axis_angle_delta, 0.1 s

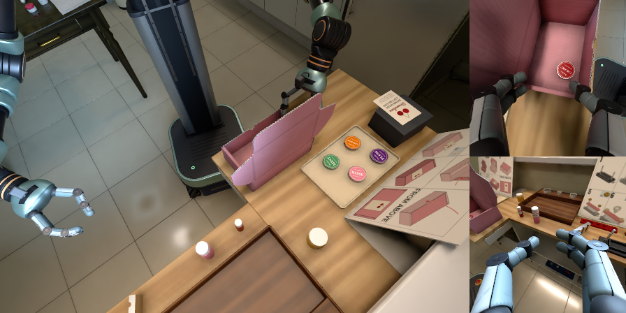R 551 -317 180, 59 69 -42, 76 -65 2, 26, tips 0 -22 145, 12 21 147, -12 21 147. L 413 285 106, 33 -46 -82, -88 -46 -9, 67, tips 0 43 146, 12 -41 146, -12 -42 146. Base. Camera 831 38 731, -49 5 -87, 29 95 -11

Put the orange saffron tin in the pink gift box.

right position: 0.0 0.0 0.0; rotation: -0.41 0.86 -0.31 0.1; gripper: 2.6; thumb: 0.0 0.0 0.1; index: 0.0 0.0 0.0; middle: 0.0 0.0 0.0
left position: -1.0 4.7 0.1; rotation: -0.08 -0.08 0.99 9.1; gripper: 6.6; thumb: 0.0 0.0 0.0; index: 0.0 0.2 0.0; middle: 0.0 0.2 0.0
base: 0.0 0.0 0.0
